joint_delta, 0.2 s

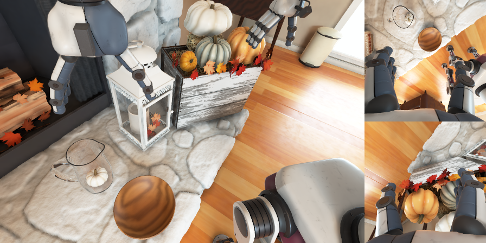R joints 151 -6 37 87 -42 -46 -33, 636 8 722, -1 0 -100, 0 100 0, 126, tips 0 -75 145, 23 74 147, 0 74 147, -23 74 147. L joints 142 2 -70 129 -94 62 143, 360 524 744, -1 0 -100, 0 -100 0, 126, tips 0 76 145, 23 -74 147, 0 -74 147, -23 -74 147. Torso joints 45. Camera 92 468 962, 64 -22 -74, -20 -97 11

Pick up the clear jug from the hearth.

R581478476539548532489500 L526506473517506530467500 T475
